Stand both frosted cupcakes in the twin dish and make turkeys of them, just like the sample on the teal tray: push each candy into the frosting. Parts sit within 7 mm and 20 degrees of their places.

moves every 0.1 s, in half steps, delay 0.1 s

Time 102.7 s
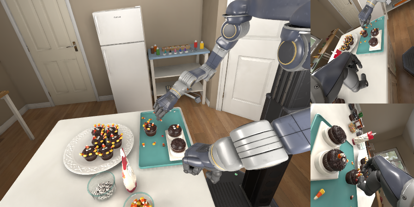C531 R492624410438579499467473410001t517534607i519556608m507544565r490543558l478541552e569604501 L521609325500600500562500422009t517471606i518436607m506456574r490460566l479461559e603525291

R539512457501468524500 Lt500499500i500500501m500500501r500500501l500500501
R535524477501480515500 Lt500500501m500500501r500500501l500500501
R527524491499490507500
R517518498 Li500499500
R508508503
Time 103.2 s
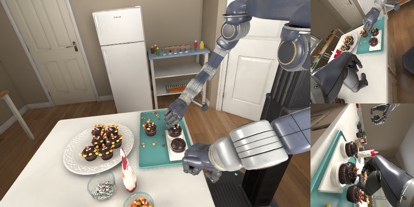C531 R500628402429570488486470405001t517534607i519556608m507544565r490543558l478541552e573605503 L521609325500600500562500422009t517470607i518436608m506457574r490460566l478461560e603525291

R502498504
R499496503
hold
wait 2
Rt500502499i500498499
Rt500499500i500499500
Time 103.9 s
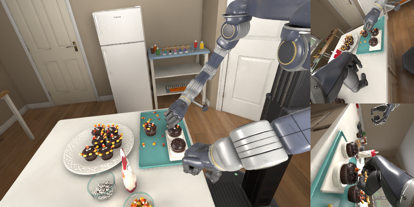C531 R500628402430570488486471405001t517534607i519556608m507544565r490543558l478541552e573604503 L521609325500600500562500422009t517470607i518436608m506456574r490460566l478461560e603525291

Rt500498500i500502500
Rt500497500i500503500
Rt500496500i500505500
Ri499507500m500499504r500498503l500500502
Rm500500506r500498504l501497503
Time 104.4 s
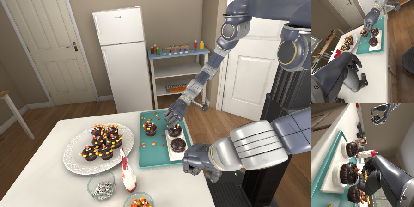C531 R500628402430570488486471405006t517530606i519559608m507544565r490543558l478541552e573604503 L521609325500600500562500422009t517470607i518436608m506456574r490460566l478461560e603525291

Rm499500506r500500504l500499503
Rm499500505r500500504
Rm500500504l500500502
Rm500500502r500500502
Rm500500502r500500502
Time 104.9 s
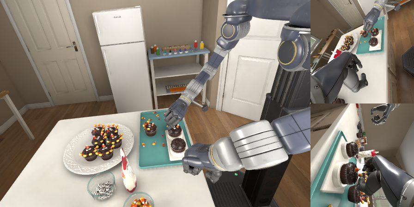C531 R500628402430570488486471405010t517529606i518564608m506544573r490541564l478540556e573604503 L521609325500600500562500422009t517470607i518436608m506456574r490460566l478461560e603525291

R503492505l501500502
R504478507
R496468518502500499500r500499501
R479462533504498500500l500500501
R461468554509498500500l500500501
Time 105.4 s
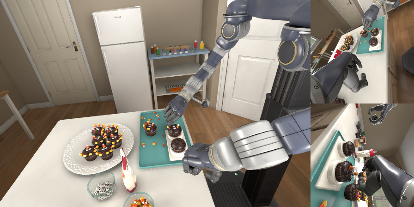C531 R498622406430571489487472405010t517529606i518564608m506543574r490540566l479539558e568600507 L521609325500600500562500422009t517470607i518436608m506456574r490460566l478461560e603525291

R445482572511498499500
R435498583511496499500
R431508588512496501500
R431518588512498501500
R433530587512498501500
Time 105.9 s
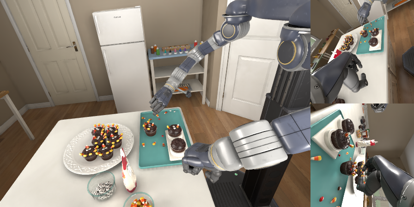C531 R480622428430572495489483402010t517529606i518564608m506543574r490540566l479539559e554576523 L521609325500600500562500422009t517470607i518436608m506456574r490460566l478461560e603525291

R437542583512498501500
R442552575512498501500
R451556562509498500500
R467556544507498501500
R483550527
